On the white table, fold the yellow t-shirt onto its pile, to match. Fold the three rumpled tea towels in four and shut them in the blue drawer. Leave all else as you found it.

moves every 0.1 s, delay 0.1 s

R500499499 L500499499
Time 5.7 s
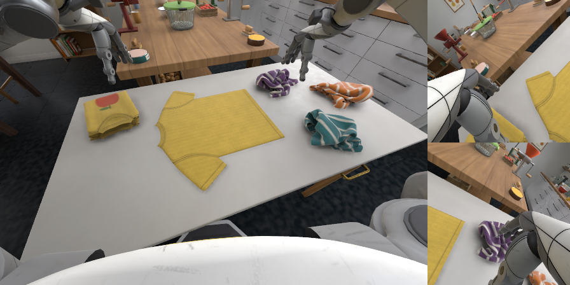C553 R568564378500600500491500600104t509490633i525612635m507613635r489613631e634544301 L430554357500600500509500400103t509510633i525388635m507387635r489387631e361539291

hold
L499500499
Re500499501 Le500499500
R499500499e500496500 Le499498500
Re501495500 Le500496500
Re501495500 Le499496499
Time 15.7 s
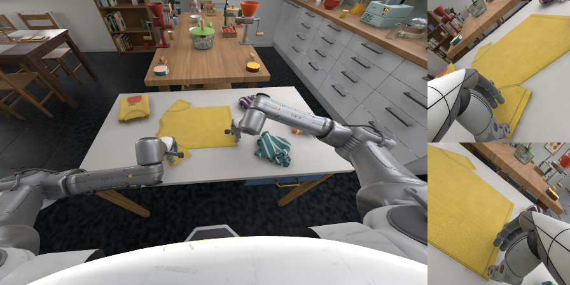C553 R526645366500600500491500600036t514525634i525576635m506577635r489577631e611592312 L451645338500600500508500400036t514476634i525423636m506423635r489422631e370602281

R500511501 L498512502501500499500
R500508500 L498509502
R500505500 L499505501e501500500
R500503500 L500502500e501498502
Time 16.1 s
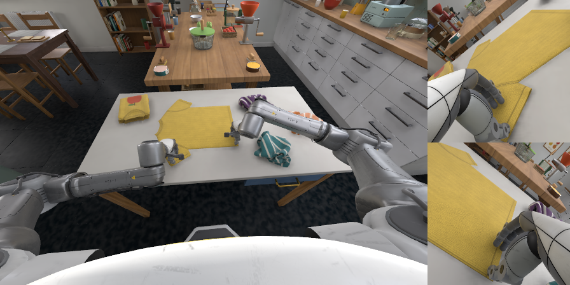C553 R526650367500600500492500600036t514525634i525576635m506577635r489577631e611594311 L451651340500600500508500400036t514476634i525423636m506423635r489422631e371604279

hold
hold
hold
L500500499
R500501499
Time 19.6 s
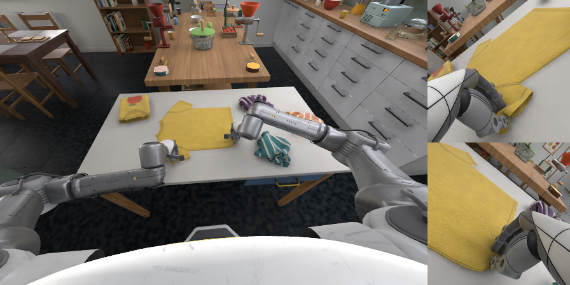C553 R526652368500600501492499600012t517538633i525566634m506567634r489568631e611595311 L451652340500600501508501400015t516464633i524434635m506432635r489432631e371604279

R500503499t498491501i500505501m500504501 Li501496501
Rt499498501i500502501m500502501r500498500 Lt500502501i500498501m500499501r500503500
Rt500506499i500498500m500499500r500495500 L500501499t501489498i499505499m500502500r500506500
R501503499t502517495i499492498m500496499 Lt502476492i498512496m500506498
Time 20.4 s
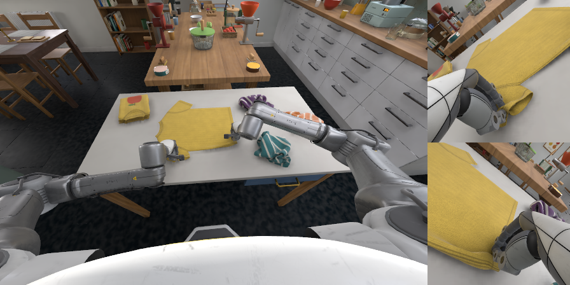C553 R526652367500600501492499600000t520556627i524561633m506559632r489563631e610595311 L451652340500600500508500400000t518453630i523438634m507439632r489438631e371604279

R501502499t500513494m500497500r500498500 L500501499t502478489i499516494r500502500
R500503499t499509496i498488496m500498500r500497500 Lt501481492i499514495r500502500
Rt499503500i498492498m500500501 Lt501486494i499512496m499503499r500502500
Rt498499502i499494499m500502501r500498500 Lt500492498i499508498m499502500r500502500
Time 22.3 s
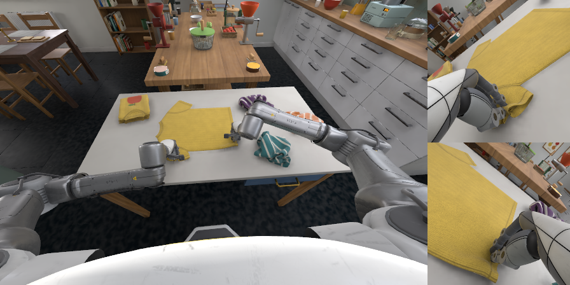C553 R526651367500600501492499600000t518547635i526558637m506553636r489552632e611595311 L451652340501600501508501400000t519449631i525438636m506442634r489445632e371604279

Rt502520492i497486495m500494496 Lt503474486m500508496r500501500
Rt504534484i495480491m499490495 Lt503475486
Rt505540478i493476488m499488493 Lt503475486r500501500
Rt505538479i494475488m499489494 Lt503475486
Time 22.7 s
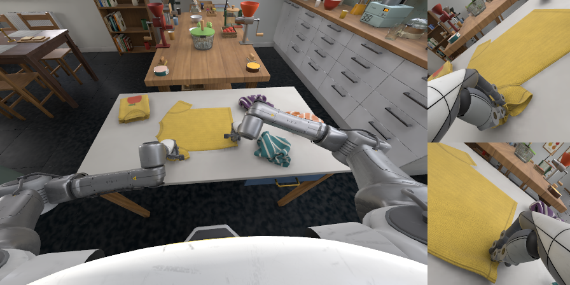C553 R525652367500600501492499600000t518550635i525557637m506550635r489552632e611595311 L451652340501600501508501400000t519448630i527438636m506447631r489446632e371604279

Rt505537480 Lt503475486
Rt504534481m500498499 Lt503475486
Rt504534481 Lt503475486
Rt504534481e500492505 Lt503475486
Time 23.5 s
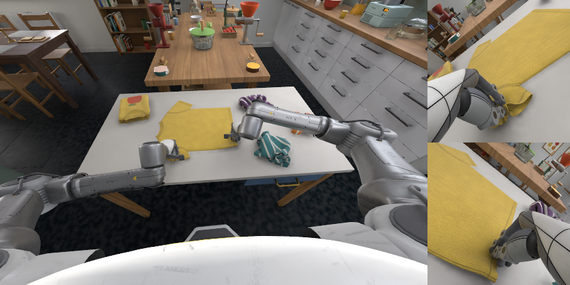C553 R525651367500600502492498600000t519554634i526559637m505542630r489552632e611581319 L451652340501600501508501400000t519447631i527438636m506447632r489446632e370604279

Rt504534481e490460520 Lt503475486m500504499
Rt504534481e487459520 Lt503475486
Rt504533481e483461519 Lt503475485
Rt504533481i494474489e481461518 Lt503474485
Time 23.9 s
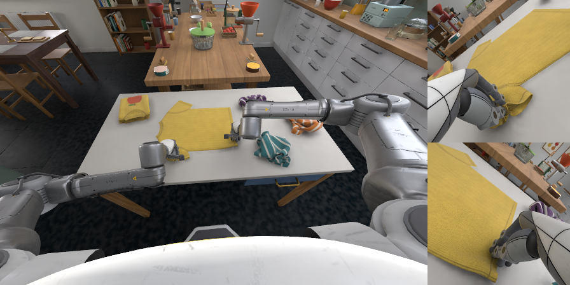C553 R525652367499600502492498600000t519554633i526559637m505542630r489552632e608568325 L451652340501600501508501400000t519447631i527438636m506448632r489447632e370604279

R500497499499497499500t503526485i495478490m500504501r500504500e487468512 Lt503474485
R499489499499494499500t498501497i498497498m501520506r499516502e496475505 Lt503474485
R498486498499489500500t495474501i501517499m501539508r500525501 Lt503474485
R497488496499485500500t494466501i502521499m501539506r500528500 Lt503474485
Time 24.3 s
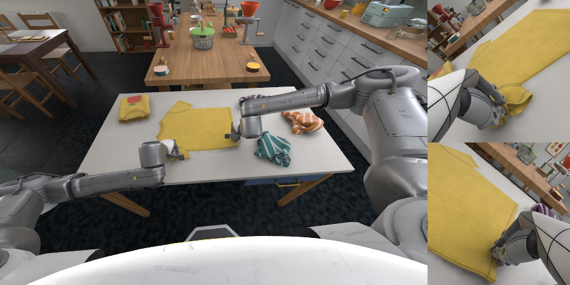C553 R525649367500600501486499599000t519552633i524562637m506552633r488561633e604553329 L451652340501600501508501400000t519447631i527438636m506448632r489447632e371604279

R498493496499483500500t495470501i500518499m500523500r500517499 Lt503474485
R498495496499482500500t497484500i500511499m500508498r500509499 Lt503474485
R498496496500482500500 L500501499t503474485
R499496497500482500500m500501500 Lt503474485
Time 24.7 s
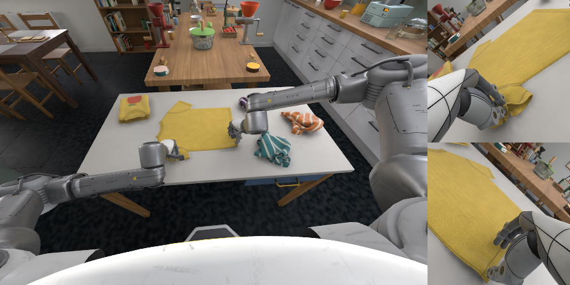C553 R524647365500600500464500593045t514520634i525581636m506583636r488583632e606549328 L451652340501600501508501400000t519447631i527438636m506448632r489447632e371604279

R499497497500482500500i500501500 Lt503474485
R499498496500482500500 Lt503474485
R499499496499482501500 Lt503474485
R499499496499482501500 Lt503474485
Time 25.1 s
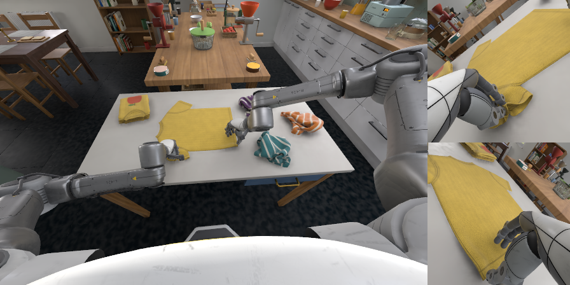C553 R523646364501600500438500578050t513518634i525584636m506584636r489584632e606542327 L451652340501600501508501400000t519447631i527438636m506448632r489447632e370604279

R498499496499482500500e478471509 Lt503474485
R497499496500482500500e465463513 Lt503474485
R497499496500483501500e446455517 Lt503474485
R498500497500483501500e432454517 Lt503474485
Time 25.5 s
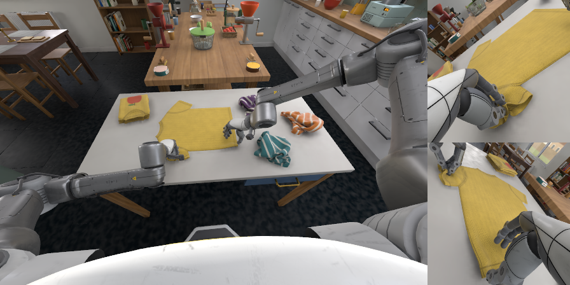C553 R522645363500600500421500561050t513518634i525584636m506584636r489584632e599532330 L451652340501600501508501400000t519447631i527438636m506448632r489447632e370604279

R499500497500483499500e434463513 Lt503474485
R499500498500483499500e446479509 Lt503474485
R499502495499482499500 Lt503474485
R499503495499482499500e471498505 Lt503474485
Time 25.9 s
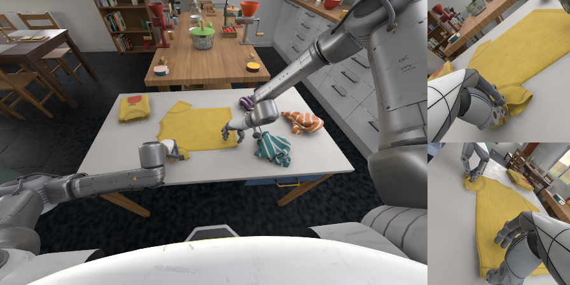C553 R522646362500600500407499536050t513518634i525584636m506584636r489584632e573517335 L451652340501600501508501400000t519447631i527438636m506448632r489447632e371604279

R498504496500482500500 Lt503474485
R499504496500482500500 Lt503474485
R499504496500483499500 Lt503474485
R498504497500485499500 Lt503474485
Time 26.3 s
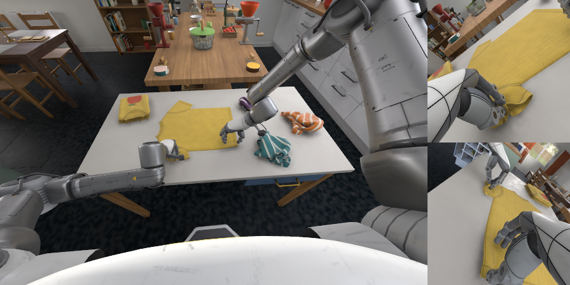C553 R521647360500600500400500510050t513518634i525584636m506584636r489584632e565518336 L451652340501600501508501400000t519447631i527438636m506448632r489447632e370604279

R498504497500488500500 Lt503474485
R499503498500491500500 Lt503474485
R500502498500494500500 Lt503474485
R500500499 Lt503474485
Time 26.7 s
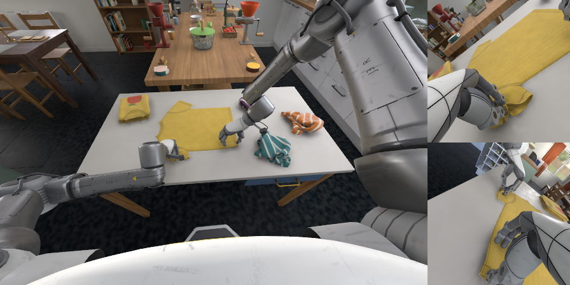C553 R521649360500600500400500493050t513518634i525584636m506584636r489584632e561520337 L451652340501600501508501400000t519447631i527438636m506448632r489447632e371604279

Lt503474485
Lt503474485
Lt503474485
R499501499 Lt503474485
R497503499 Lt503474485
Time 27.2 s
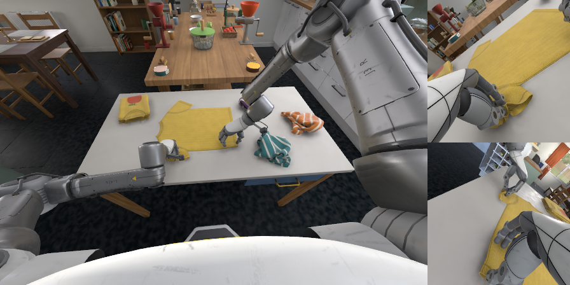C553 R521649360500600500400500492050t513518634i525584636m506584636r489584632e561520337 L451652340501600501508501400000t519447631i527438636m506448632r489447632e371604279

R496504499 Lt503474485
R496504500 Lt503474485
R497503500 Lt503474485
R499501499 Lt503474485
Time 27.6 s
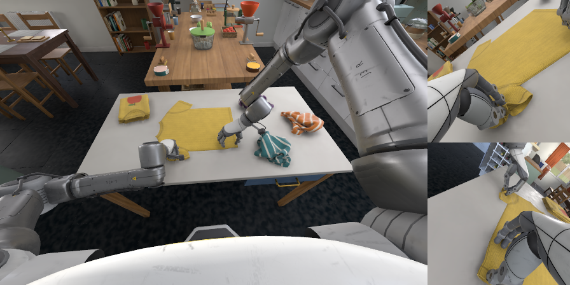C553 R519651360500600500400500492050t513518634i525584636m506584636r489584632e560522338 L451652340501600501508501400000t519447631i527438636m506448632r489447632e371604279

Lt503474485
Lt503474485
Lt503474485
R501500499 Lt503474485
R501501499 Lt503474485
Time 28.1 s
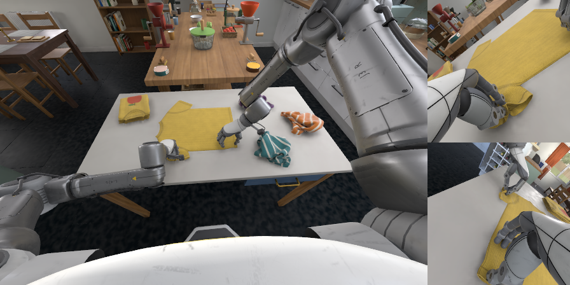C553 R519651360500600500400500492050t513518634i525584636m506584636r489584632e560522338 L451652340501600501508501400000t519448631i527438636m506448632r489447632e371604279

R500502499 Lt503474485
R500503499 Lt503474485
Lt503474485
R501502500t500501499i500499500r500499500 Lt503474485
R500502500t500502500r500496500 Lt503474485
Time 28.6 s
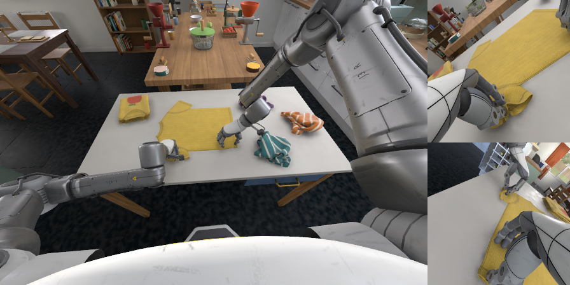C553 R518652360500600500400500492050t513518634i525583636m506583635r489584632e560523338 L451652340501600501508501400000t519448631i527438636m506448632r489447632e371604279

R499502499t501510499i499495500m500498500r500494500 Lt503474485
R499502499t501517497i499491498m500496499 Lt503474485
R498502499t502522496i499488498m500494499r500496500 Lt503474485
R498501499t501517496i499489498m500493499r500496500 Lt503474485
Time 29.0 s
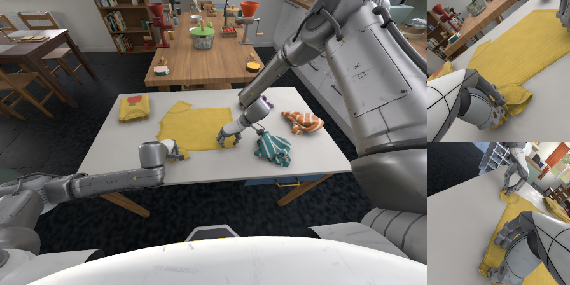C553 R518652360500600500400500492039t515525633i524579635m506581635r489579632e560523338 L451652340501600501508501400000t519448631i527438636m506448632r489447632e371604279

R498501499t500511498i500492499m500494500r500495500 Lt503474485
R498502499t499507498i500493499m500494499r500494500 Lt503474485
Rt499505499i500494499m500495500r500495500 Lt503474485
R499501499t499505499i500494499m500496500r500495500 Lt503474485
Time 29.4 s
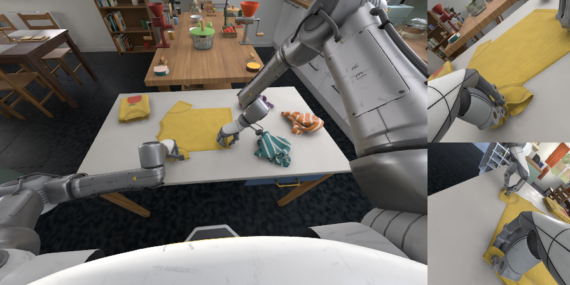C553 R517652360500600500400500492010t518543630i524568633m506572633r489572632e559523339 L451652340501600501508501400000t519448631i527438636m506448632r489447632e371604279

R499502499t499504499m500497500 Lt503474485
R498502499t499504499i500495499m500497500r500496500 Lt503474485
R498502499t499505499m500497500 Lt503474485
R498502499t499505499i499496500r500497500 Lt503474485
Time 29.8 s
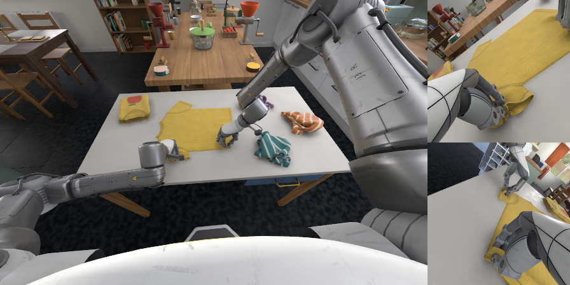C553 R516652360500600500400500492005t518545630i524564633m506568633r489568632e558523339 L451652340501600501508501400000t519448631i527438636m506448632r489447632e371604279

R498502498t499506498i499496499m500498500 Lt503474485
R498503498t499507498i499495499m500498500r500498500 Lt503474485
R497503499t500507498m500498500 Lt503474485
R497502499t500507497i500495499r500498500 Lt503474485
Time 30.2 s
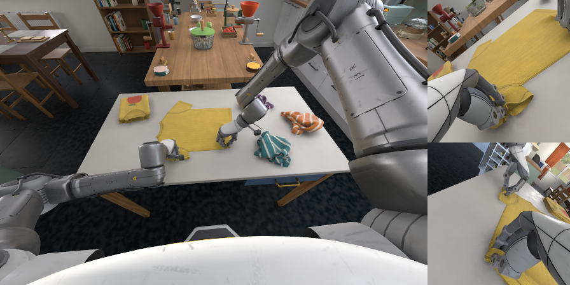C553 R515652360500600500400500492003t518545630i524563633m506565633r489565632e558523339 L451652340501600501508501400000t519448631i527438636m506448632r489447632e371604279

R497502498t500508497m500498500 Lt503474485
Rt500508497i500494499 Lt503474485
R498502498t500508497m500498500 Lt503474485
R498502499t500509497r500499500 Lt503474485
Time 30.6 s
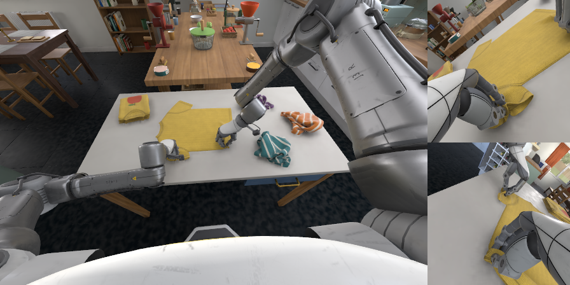C553 R514652360500600500400500492002t518544631i524562633m506564633r489563632e557523339 L451652340501600501508501400000t519448631i527438636m506448632r489447632e371604279

Rt500510497i499494498m500498500 Lt503474485
Rt500510497m500498500r500498500 Lt503474485
Rt500511496m500497499 Lt503474485
Rt500511496i499493498m500497499 Lt503474485
Rt500511496 Lt503474485
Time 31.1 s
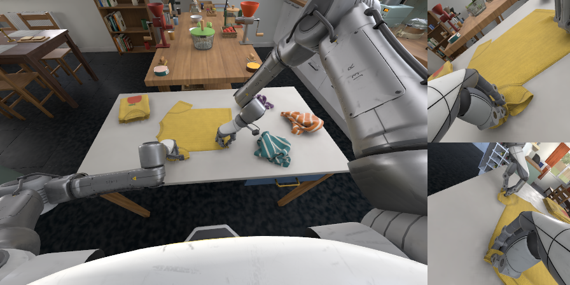C553 R513652360500600500400500492002t518544631i524561634m506563634r489561632e557523339 L451652340501600501508501400000t519448631i527438636m506448632r489447632e371604279

Rt500511496 Lt503474485
R500502499t500511496r500499500 L500500500t502476487i494523490
R500500499t500511496 L500495500499500500500t502480490i494521492m500502499
R500496500499500499500t500511496m500497499 L500489501497500501500t501483491i495520492m500501499
R500492501497500499500t500511496 L500482504496500501500t501484492i498520492
R500488502496500500500t500511496i499492497 L500478506495500500500t501485493r500501500
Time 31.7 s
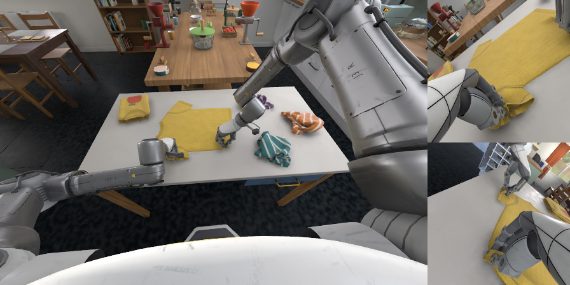C553 R513650360501600498400500492001t518545631i524562634m506563634r489560632e555522338 L451648341500600497508497400000t519448631i525437637m506448632r489447632e371601281

R500487504497500500500t500511496m500497499 L500477508495500500500t501486494i497519493m500500501
R500488506497500499500t500511496e496497499 L501477510496500500500t501487494i496517493
R500490507497500499500t500511496r500499500 L500479513496500500500t501487495
R500490508497500500500t500511496 L500481514496500500500t501488495i496517494
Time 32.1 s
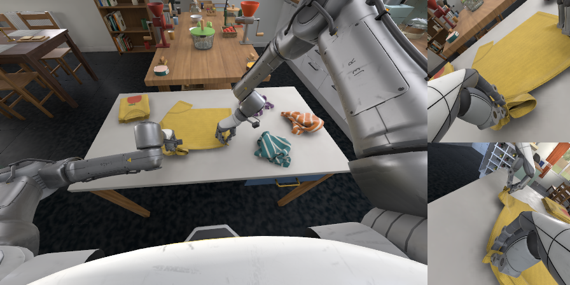C553 R513646362501600493400501492001t518545632i524562634m507563634r489560632e554519337 L450639345501600491508491401000t519448631i527438637m506448633r489448632e371595288

R500491508497500500500t500511496 L499482516496500500500t501488495i495516494e503482516
R500492509497500500500t500512496i499491497m500496499e497503501 L499483518496500500500t501488495
R499493510497501500500t500512496e499506502 L499485519496500500500t501488495i496517494
R500493511497501500500t500512496e497507502 L499487520497500500500t501488495
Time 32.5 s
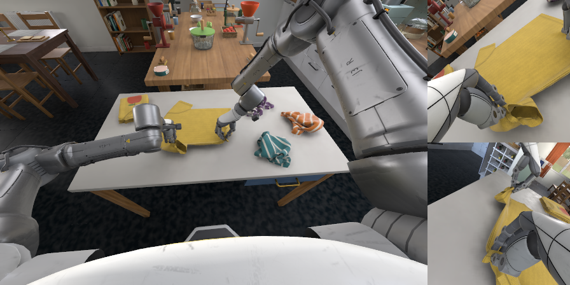C553 R513643365501599488400500492001t518545632i525562634m507563634r489559632e552519337 L450633352501599485508485401000t519448632i526437637m506448633r489448632e372590292

R500494511497500500500t501512495i499490497m499495498r500499500e495508502 L499489521497500499500t501488495
R500495511497500500500t501512495e495511503 L499491521496500499500t501487495r500501500
R499496511497500500500t501512495e495513504 L499492522497500500500t501487495
R499497512497500500500t501513495r500499500e495514504 L498493522497500500500t501487495m500501500
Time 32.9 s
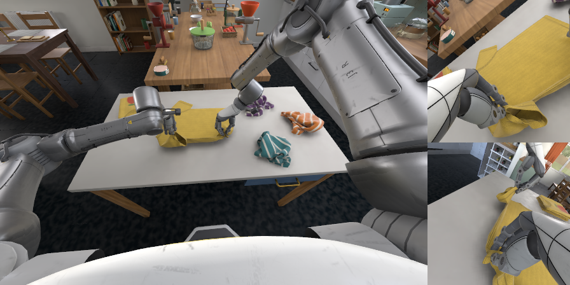C553 R512640371501599483400500492000t518546632i525562635m506561634r489559632e551521338 L449628362502598479508479403000t519448632i528437637m506448633r489448632e375584299

R500498512497500500500t501513495i498490496e495514503 L498495523497500500500t501487494
R500499512497500499500t501513495e495517504 L499497523497499500500t501487494i495518493
R500500512497500499500t501513495e494517503 L499499523497499500500t501487494
R499501511497500500500t501513495 L498500522497500500500t501487494
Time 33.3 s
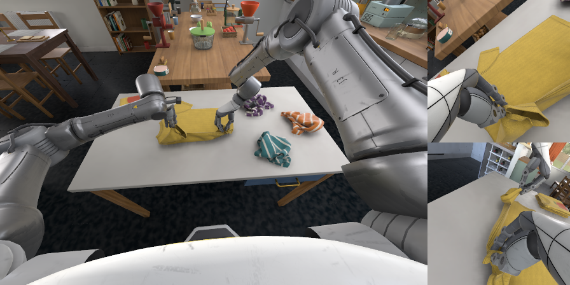C553 R512640376502598478400501492000t518546632i525562635m506561634r489558632e549525338 L448627370502596474508474404000t519448632i528437637m506448633r489449632e379582303

R499501510498500500500t501513495 L499502520497500500500t501487494m500501499
R500501509498500500500t501513495m500496499 L499502518498500500500t501487494
R500500507t501513495i498489496 L499502513499500500500t501487494
R500500504499500500500t501513495 L499501509499500500500t501487494
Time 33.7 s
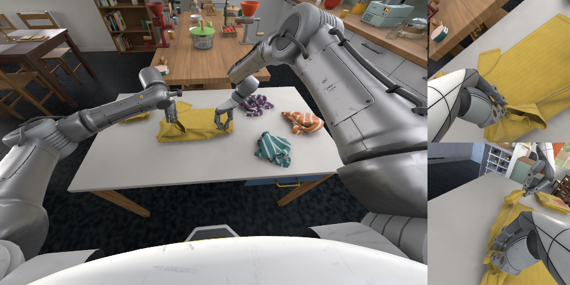C553 R512641380502597475400500492000t518546632i525562635m506561634r489558632e548531339 L448629379502595469508469405000t519448632i528437637m506448633r489449632e383580308

R501500501t501513494m500495498r500499500 L500500504t501487494
Rt501513495 Lt501487494
Rt501513495 Lt501487494
Rt501513495 Lt501487494
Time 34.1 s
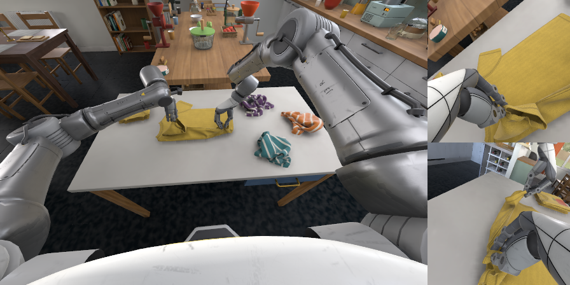C553 R512641381503597474400501492000t518546632i525562635m506561635r489557632e547533340 L447629381502595468508468406000t519448632i528437637m506448633r489449632e385580309

Rt501513494 Lt501487494
Rt501514494 Lt501487495
Rt501513494 Lt501487495
Rt501513495 Lt501487494
Rt501513495 Lt501487494
Rt501514495 Lt501487494
R500500500499500500500t501514494 L500500502t501487494
R501500502t501514494 L500502506499500499500t501487494
R501501505498500500500t501514494i498488496 L500504511497500499500t501487494
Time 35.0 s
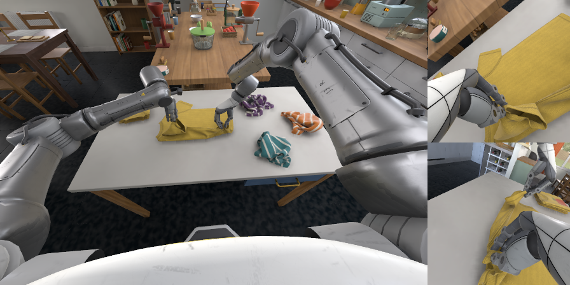C553 R512641382503596473400501492000t518546632i525562635m506561635r489557632e547534340 L447629382502595468508468406000t519448632i528437637m506448633r489449632e386580310

R501502507497500500500t501513494 L500506516497500500500t501487494
R502504508496500500500t501513495 L500508518497500500500t501487494
R502504508496500500500t501514494 L500509518496500500500t501487494
R502503508496500500500t501514494 L499509517496500500500t501487494
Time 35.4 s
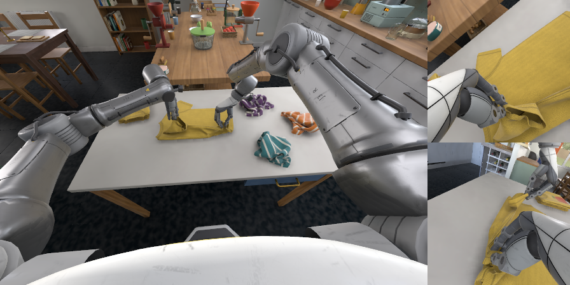C553 R512642385503595468400500492000t518546632i524562635m506560635r489557632e546543341 L447633388503593463507462408000t519448632i528438637m506448633r489449632e392580314

R501503507497500500500t501514494r500499500 L500510517496500499500t501487494
R501504506497500500500t501514494 L500512516496500500500t501487494
R502504506496500500500t501514494 L499513515496500500500t501487494
R502504505497500500500t501514494 L499514514496500500500t501487494
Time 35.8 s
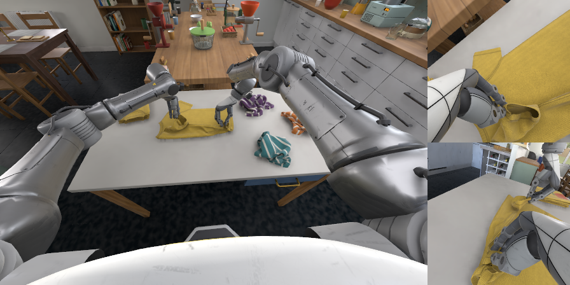C553 R513644389503593463400500492000t518546632i524562635m506560634r489556632e544556340 L447638396504590456507455411000t519448632i528438637m506448633r489449632e402579319

R502504504498500500500t501514494 L500515513497500500500t501487494
R502502500498500500500t501514494e484552487 L500515510497500500500t501487495
R502501495t501514494e490533491 L500514508497500500500t501487495
Rt501514494e496512496 L500510506498500500500t501487494
